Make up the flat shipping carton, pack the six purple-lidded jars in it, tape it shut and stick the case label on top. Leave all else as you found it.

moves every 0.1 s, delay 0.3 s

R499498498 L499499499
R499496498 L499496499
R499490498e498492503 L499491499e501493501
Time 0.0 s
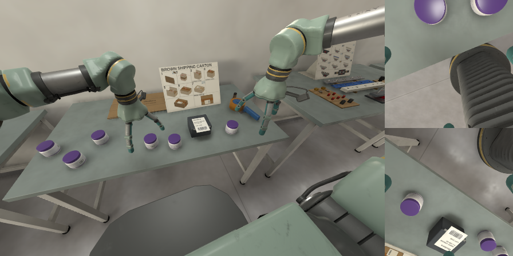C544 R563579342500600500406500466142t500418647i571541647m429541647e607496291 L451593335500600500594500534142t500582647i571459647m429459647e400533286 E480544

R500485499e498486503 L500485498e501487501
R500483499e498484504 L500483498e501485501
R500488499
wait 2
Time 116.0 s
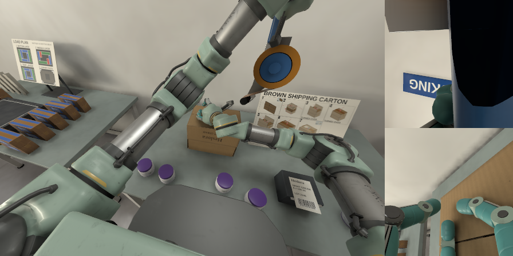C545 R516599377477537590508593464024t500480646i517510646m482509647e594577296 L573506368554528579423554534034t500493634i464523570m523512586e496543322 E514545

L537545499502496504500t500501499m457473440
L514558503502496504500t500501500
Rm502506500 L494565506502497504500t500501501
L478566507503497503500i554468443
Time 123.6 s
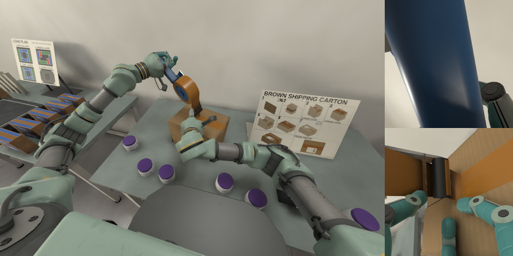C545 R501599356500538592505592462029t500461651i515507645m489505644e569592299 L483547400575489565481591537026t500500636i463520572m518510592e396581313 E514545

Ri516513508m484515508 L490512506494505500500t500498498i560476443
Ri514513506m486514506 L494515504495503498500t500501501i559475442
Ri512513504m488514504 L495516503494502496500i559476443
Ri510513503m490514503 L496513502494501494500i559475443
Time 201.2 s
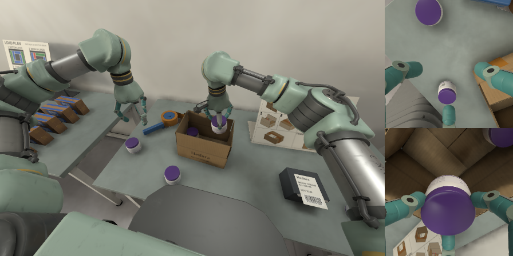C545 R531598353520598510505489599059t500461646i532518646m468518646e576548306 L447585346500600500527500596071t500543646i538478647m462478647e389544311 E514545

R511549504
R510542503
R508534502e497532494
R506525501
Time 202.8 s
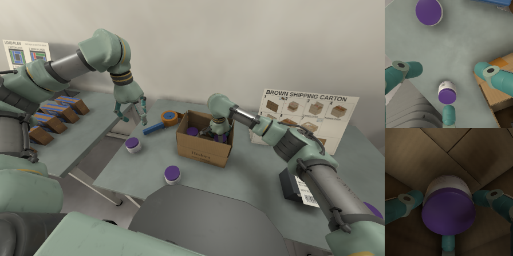C545 R538631356520597510505489599067t500457646i536520647m465519647e578577302 L447585346500600500527500596071t500543646i538478647m462478647e389544311 E514545

hold
hold
R501492499
R500485499m497501500
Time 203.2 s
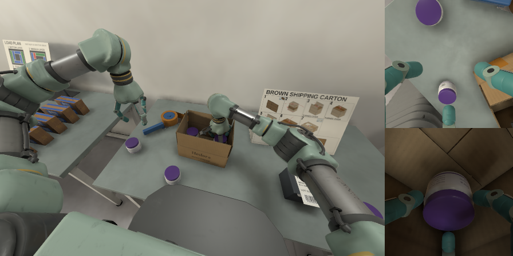C545 R538631356520598510504489599067t500457646i536520647m465520646e578577302 L447585345500600500527500596071t500543646i538478647m462478647e389544311 E514545

R498474497
R495463496
R492449494
R488437492i501501500m499501501
R486428491m500501501e492446508
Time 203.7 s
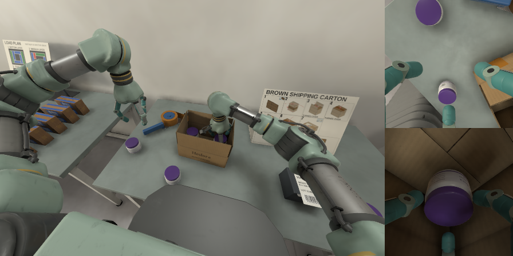C545 R538628356520597510505489599067t500457646i536520647m464520646e578575303 L447585345500600500527500596071t500543646i538478647m462478647e389544311 E514545

R485427488500499500500t500496500i505503500m497502500
R488440481498492500500t500492500i508505500m494504500
R490457472496483499500
R491473464494473499500
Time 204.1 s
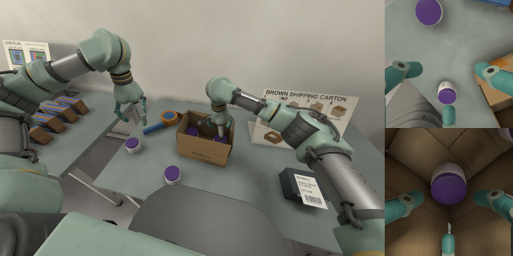C545 R535611355520597510505489599070t500457646i536521647m462521646e578561305 L447585345500600500527500596071t500543646i538478647m462478647e388544311 E514545

R491481461492466499500
R489486461491462499500
R487489463491460499500
R485492465491459499500e499495500
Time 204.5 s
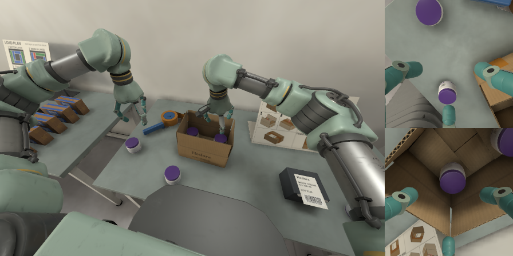C545 R531596348519598510491491599084t500450646i544525647m456525646e579549305 L447585346500600500527500596071t500543646i538478647m462478647e389544311 E514545

R483495468492459499500e498494500
R481498470492459499500
R480500473492459499500e492499502
R479503475493458500500
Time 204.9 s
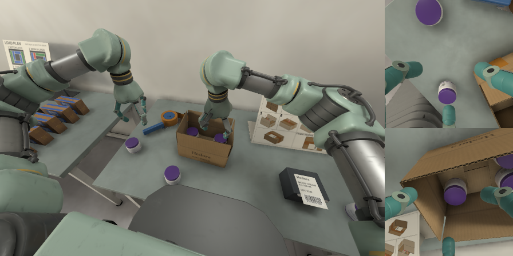C545 R526592336516598509448501585085t500450646i544525647m456525646e581546304 L447585346500600500527500596071t500543646i538478647m462478647e388544311 E514545

R478504478493458500500
R478506480493458500500e485513505
R477508482494458500500e483513505
R477509483494458500500e485511504
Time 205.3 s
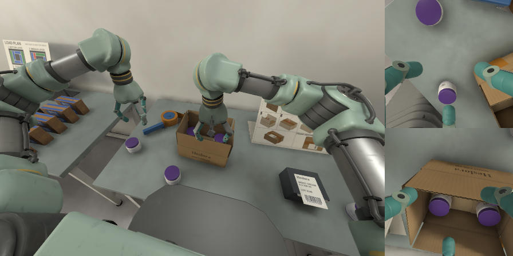C545 R521592329514599507420507559085t500450646i544525647m456525646e579545305 L447585346500600500527500596071t500543646i538478647m462478647e389544311 E514545

R476511484495458501500
R477511486495458501500
R476512488495458501500e481519505
R476513489495458501500
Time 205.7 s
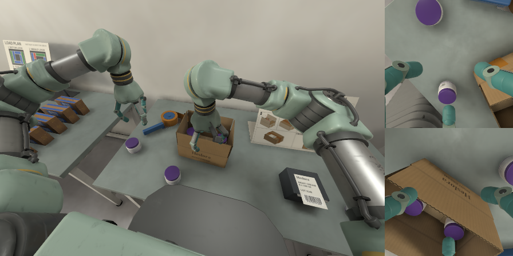C545 R513595323511599506402510518085t500450646i544525647m456525646e575549306 L447585346500600500527500596071t500543646i538478647m462478647e389544311 E514545

R475514489495458501500e479520503
R475515489496458501500e478525502
R474516490497458502500e479525501
R474517490497458502500e479526500
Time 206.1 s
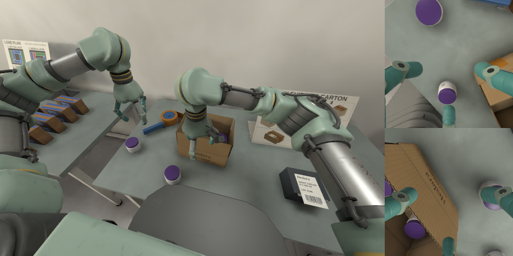C545 R506598320508600504404508474085t500450646i544525647m456525646e569553307 L447584346500600500527500596071t500543646i538478647m462478647e389544311 E514545

R473518490497458502500e476528499
R472520489497458502500e475528498
R470522488498458502500e472529497
R468526488498459502500e473531495
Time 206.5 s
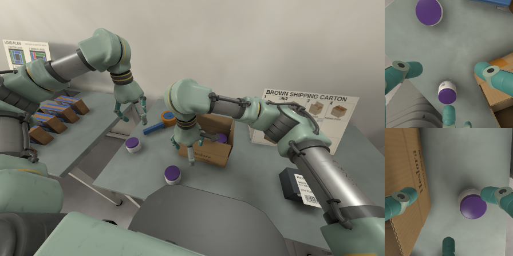C545 R497605317504600502428505431085t500450646i544525647m456525646e561563308 L447585346500600500527500596071t500543646i538478647m462478647e389544311 E514545

R468531488499461503500e471538492
R471536489499469502500
R477538491500480502500
R485529493500490501500
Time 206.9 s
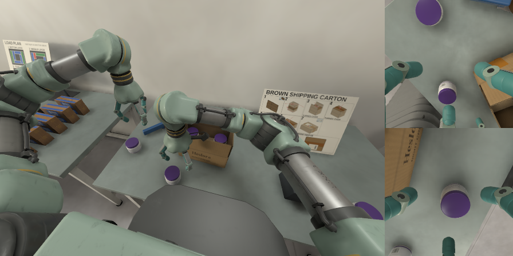C545 R487612314502600501465501406085t500450646i544525647m456525646e553571307 L447585346500600500527500596071t500543646i538478647m462478647e389544311 E514545

hold
hold
hold
hold
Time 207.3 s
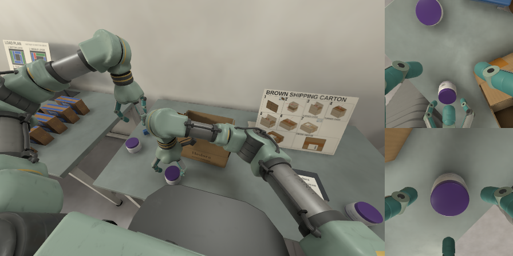C545 R481622311500600500486500401085t500450646i544525647m456525646e548581304 L447585346500600500527500596071t500543646i538478647m462478647e389544311 E514545

hold
R500507497
R499516496501499500500t500502500i497499500m503499500
R499523496t500504500i495497500m505497500
R500525497i497498500m503499500
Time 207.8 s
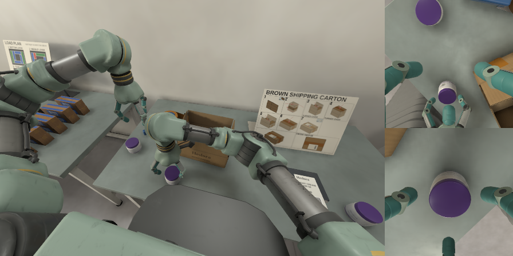C545 R480624311500600500487500401085t500450646i544525647m456525646e547583303 L447585346500600500527500596071t500543646i538478647m462478647e389544311 E514545

R500521498t500505500i495497500m505497500
R501517498500500500500t500512499i486492498m514492498
R501510499t500505500i496497500m504497500
Rt500504500i496498500m504498500
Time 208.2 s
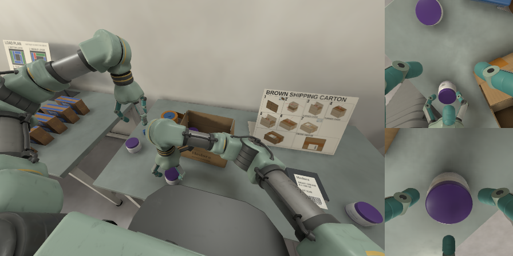C545 R479629310500600500488500401078t500453646i541524647m459523646e547588302 L447585346500600500527500596071t500543646i538478647m462478647e389544311 E514545

Rt500503500i495497500m505497500
Rt500511498i485491496m514492496
Rt500517495i478487492m522488492
Rt500514496i481489493m519489493
